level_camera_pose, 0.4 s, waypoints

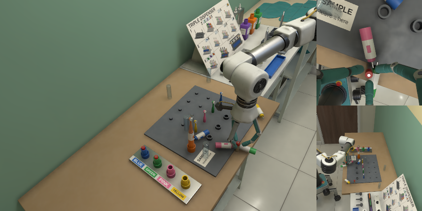R 219 711 537, 0 100 0, 75 0 66, 24, tips 0 -17 200, 16 9 199, -16 9 199. Base. Camera 1610, -8 67 74, 99 11 0
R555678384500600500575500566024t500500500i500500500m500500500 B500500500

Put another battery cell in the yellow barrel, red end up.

R555678384500600500575500566010t500506500i494497500m506497500
